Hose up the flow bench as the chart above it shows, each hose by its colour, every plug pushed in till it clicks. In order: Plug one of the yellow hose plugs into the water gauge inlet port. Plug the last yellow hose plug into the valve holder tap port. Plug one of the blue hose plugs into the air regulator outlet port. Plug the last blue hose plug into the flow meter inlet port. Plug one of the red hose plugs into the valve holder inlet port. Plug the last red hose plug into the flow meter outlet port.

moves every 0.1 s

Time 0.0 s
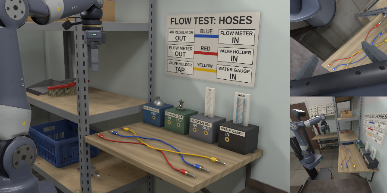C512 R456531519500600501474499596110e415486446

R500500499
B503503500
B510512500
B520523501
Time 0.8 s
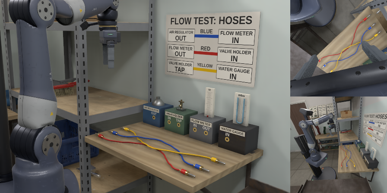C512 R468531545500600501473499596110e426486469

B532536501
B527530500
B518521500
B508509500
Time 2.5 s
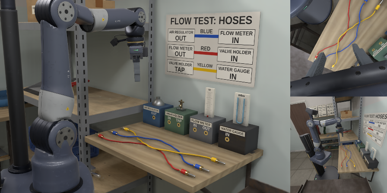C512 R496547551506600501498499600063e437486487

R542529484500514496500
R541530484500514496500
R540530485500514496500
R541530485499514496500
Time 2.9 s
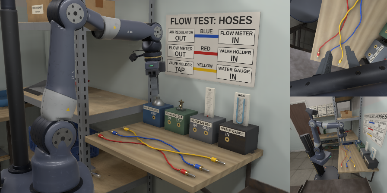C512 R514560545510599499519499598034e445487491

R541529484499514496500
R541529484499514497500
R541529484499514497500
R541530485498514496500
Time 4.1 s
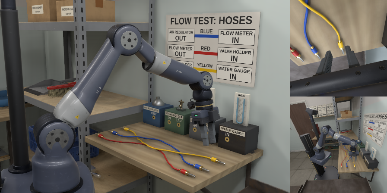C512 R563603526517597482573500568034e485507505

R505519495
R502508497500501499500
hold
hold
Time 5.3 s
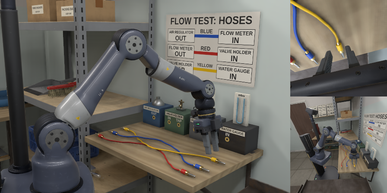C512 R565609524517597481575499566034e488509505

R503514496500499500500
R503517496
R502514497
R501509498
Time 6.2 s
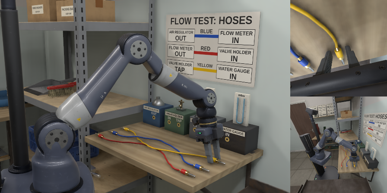C512 R566617523518597481575499566032e491513506

hold
hold
hold
hold
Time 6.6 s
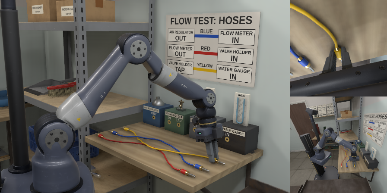C512 R566617523518597481575499566014e491513506

R500498499500499500500
R500491500500498501500
R500485501500496501500
R501485502500491500500
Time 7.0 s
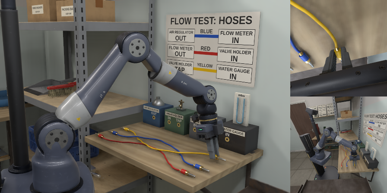C512 R567613523518597482571500570014e490512505

R501489503500485500500
R501491504500482500500
R502492504500482500500
R503493505500482500500
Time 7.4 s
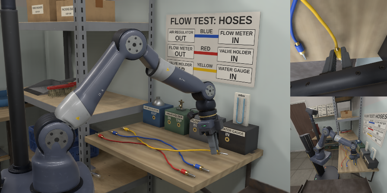C512 R568609526522597487550500587014e488509504

R503493506501482500500
R503493507501482500500
R503494507500482500500
R503496509500481500500
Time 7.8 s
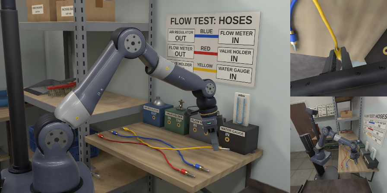C512 R569607529525597494524500597014e487508504

R503497509500481500500
R503498509500482500500
R503498508501482500500
R503499508501482500500
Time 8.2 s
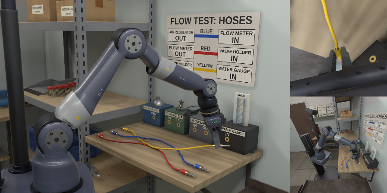C512 R571606533526597502496499600014e487509504

R503499508500482500500
R503499509500482500500
R503499509501482500500
R503500508501482500500
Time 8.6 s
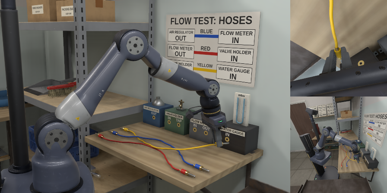C512 R573606538524597509469499595014e489510504

R503501508500482500500
R502501508500482499500
R502500509500481499500
R502500508501483500500
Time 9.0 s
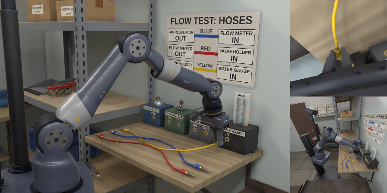C512 R574607542522596515443500582014e491512504

R502501506501485500500
R502500504500489500500
R500499503500493500500
R500499501500496500500
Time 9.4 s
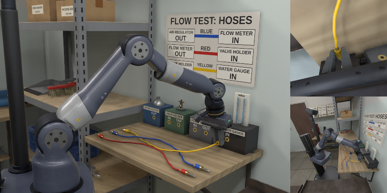C512 R575607544519596518432500573014e493514504

R499499500
hold
hold
hold
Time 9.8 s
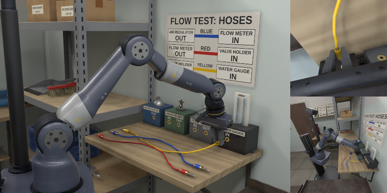C512 R575607544519596518432500573014e493514505

hold
hold
hold
hold
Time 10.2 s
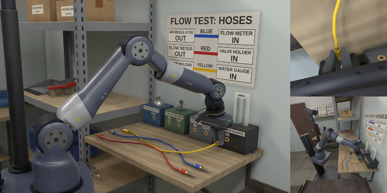C512 R575607544519596518432500573014e493514505

hold
hold
R500499499
R501499500
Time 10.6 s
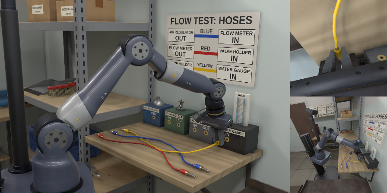C512 R575607544519596518432500573014e493514505

R502499502
R502499503
R503499503
R504499502
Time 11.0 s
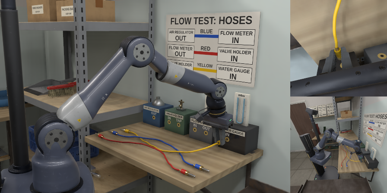C512 R576607545519597518432500573014e494515505

R503499502
R503499503
R503499503
R503499502
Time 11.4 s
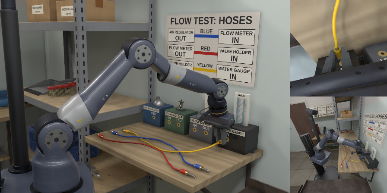C512 R578607547519596518431500573014e495517506

R503499502
R504499503
R504499503
R505499504
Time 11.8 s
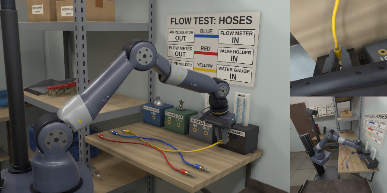C512 R579607548518597518431500573014e496518507

R506499504
R505499503
R505499504
R506500505
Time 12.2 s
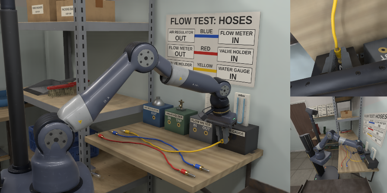C512 R580607549518597518431499573014e497520508

R508500506
R509500507
R510500508
R508499507
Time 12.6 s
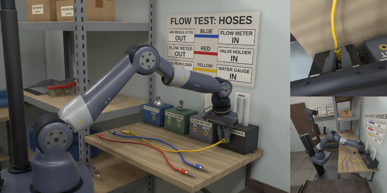C512 R582607551518597518431499573014e499522509

R506499505
R504499503
R503499501
R501499500
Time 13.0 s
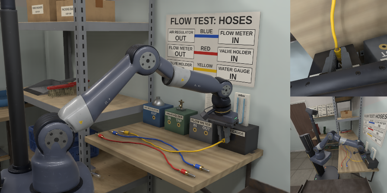C512 R582607551518597518431499573014e499522509

R499499498
hold
hold
hold
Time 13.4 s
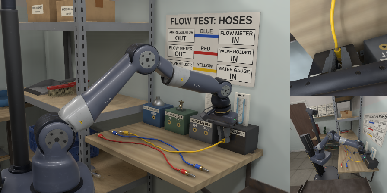C512 R582607551519597518432500573014e498521508

R499499498500500500519
hold
hold
hold
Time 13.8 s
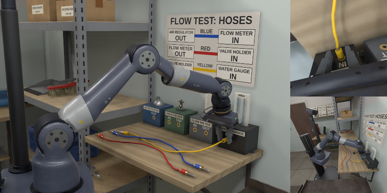C512 R582607550519597518432500573033e498521508

hold
hold
hold
hold
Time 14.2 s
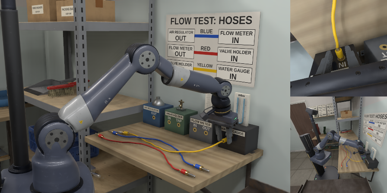C512 R582607550519597518432500573033e498521508

hold
hold
hold
hold
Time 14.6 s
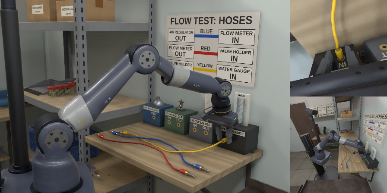C512 R582607550519597518432500573033e498521508

hold
hold
hold
hold
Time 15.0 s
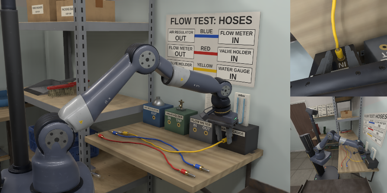C512 R582607550519597518432500573033e498521508

hold
hold
hold
hold
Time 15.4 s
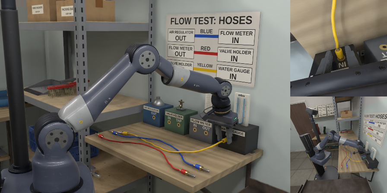C512 R582607550519597518432500573033e498521508

hold
hold
hold
hold
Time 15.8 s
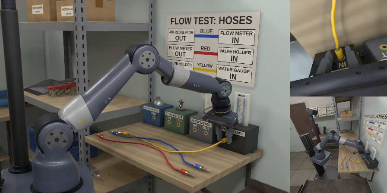C512 R582607550519597518432500573033e498521508

hold
hold
hold
hold
hold
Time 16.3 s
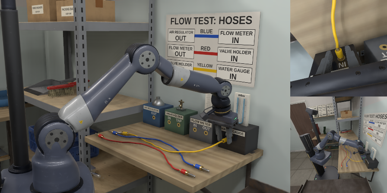C512 R582607550519597518432500573033e498521508

hold
R495489498
R490479498500499500500
R482475501500492500500
R475478506500485500500
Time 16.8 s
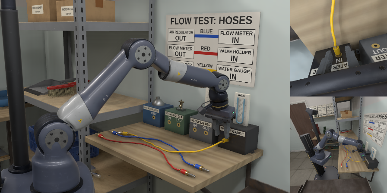C512 R578600550518597519428500569033e494516507

R470485510500482500500
R467492513500482500500
R466497515500482500500
R466498516500482500500
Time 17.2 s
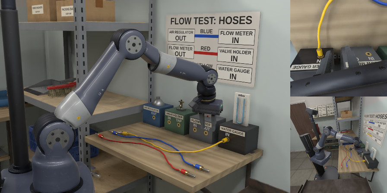C512 R564596556513597523412500547033e486509507

R466500516500482501500
R466500516500482501500
R466500516501482500500
R467500515501482500500
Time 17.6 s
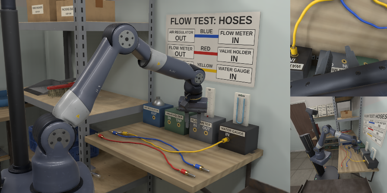C512 R549597563506597525402500522033e480505509

R466500515500482500500
R466500515500482500500
R467500515500482501500
R466500515500482501500
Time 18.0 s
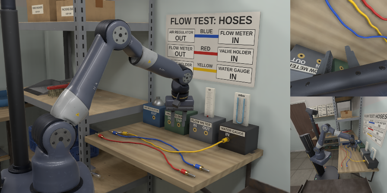C512 R535597571499597526400500494033e474502511

R466500514500482500500
R466500514500482500500
R467501515500482501500
R467500515501482500500
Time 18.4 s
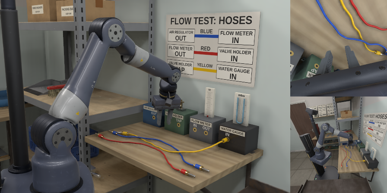C512 R520598577492597524406500467033e469501514

R467500515501482500500
R467500514500482500500
R466500514500482500500
R467500514500482501500
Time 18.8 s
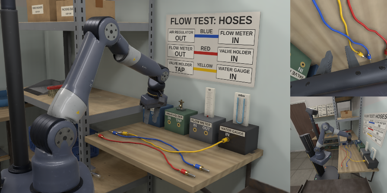C512 R505598584486597521418501442033e464500517

R467501514500482501500
R468502514500483500500
R467504514501482500500
R469508513501482501500
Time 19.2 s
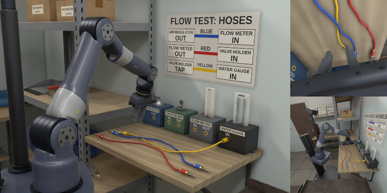C512 R490599591481597516438501422033e460500521

R475514510500484501500
R480517507500486500500
R487515504500489500500
R493511502501493500500
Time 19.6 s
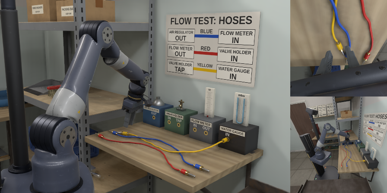C512 R481606595477597511456500410033e459503527

R498506500501496500500
R500501499500499500500
hold
hold
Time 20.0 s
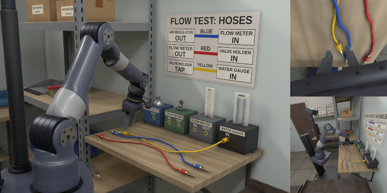C512 R481608595477597511459500409033e459504528

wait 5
R498505499
R496510500500499500500
R495515500500498500500
R495517501501498500500
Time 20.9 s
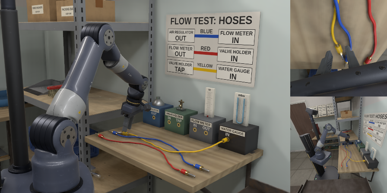C512 R480612595477597511460500408033e460505530

R496514501
R497509500
R498504499
hold
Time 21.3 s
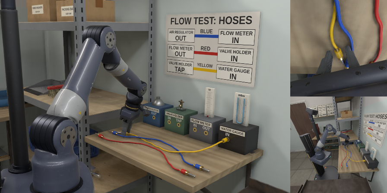C512 R479617596476597511461501408033e460507532

hold
R500499499500500500466
hold
hold
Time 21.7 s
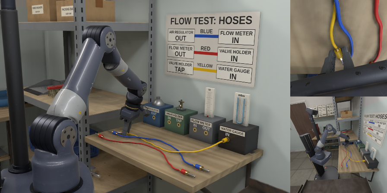C512 R479617596476597511461501408015e460507532

hold
hold
hold
R499498499
R499490499500501500500
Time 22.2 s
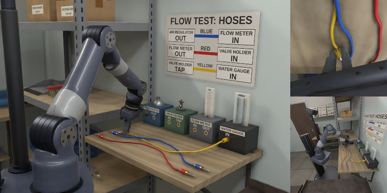C512 R478616596476597511461501408014e460507532

R500481499500504500500
R501475500500510500500
R501473500500515500500
R500473500500517500500
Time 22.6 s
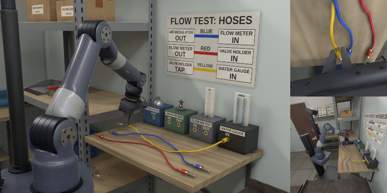C512 R479605596479597515445501416014e458502527

R501473500500518500500
R503472500500518500500
R506472499500518500500
R511474498500518500500
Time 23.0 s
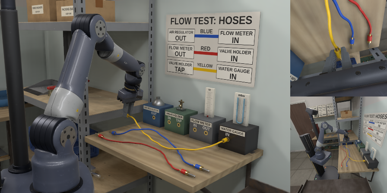C512 R481593596483596520424501435014e454498520

R515477497500518500500
R520482497500518500500
R524486496500518500500
R525490495500518500500
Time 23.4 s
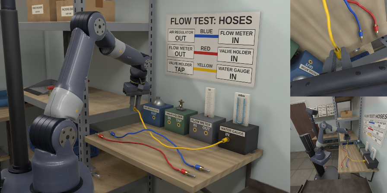C512 R490586595489596524409500458014e454496516

R526493495501518500500
R527496495501518500500
R529497495500518500500
R528497495500518500500
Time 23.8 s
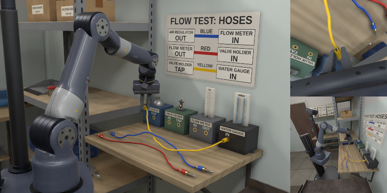C512 R503584593496596527401500484014e457496515

R528497494500518500500
R528497494500518499500
R528498494500518499500
R527501494500518500500
